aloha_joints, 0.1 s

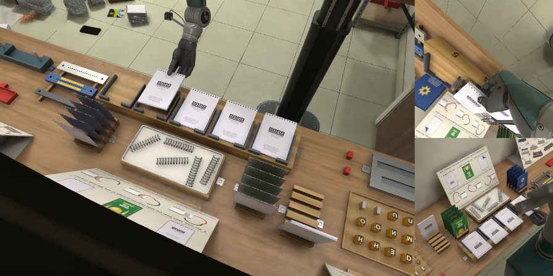R joints 25 82 -97 95 -67 -37 -29, 379 -478 96, 100 0 -2, -2 -8 -100, 1, tips 16 40 124, 21 57 126, 3 55 124, -12 53 121, -27 52 109. Torso joints 866. Base. Camera 949 -110 817, -46 -18 -87, -38 93 1
[0.438, 1.435, -1.685, 1.651, -1.163, -0.641, -0.503, 0.01, 0.016, 0.040, 0.124, 0.021, 0.057, 0.126, 0.003, 0.055, 0.124, -0.012, 0.053, 0.121, -0.027, 0.052, 0.109, 0.866, 0.000, 0.000, 0.000]

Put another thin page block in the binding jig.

[0.424, 1.396, -1.688, 1.616, -1.135, -0.675, -0.539, 0.00, 0.017, 0.079, 0.101, 0.019, 0.030, 0.112, 0.005, 0.044, 0.119, -0.012, 0.049, 0.119, -0.027, 0.052, 0.109, 0.866, 0.000, 0.000, 0.000]
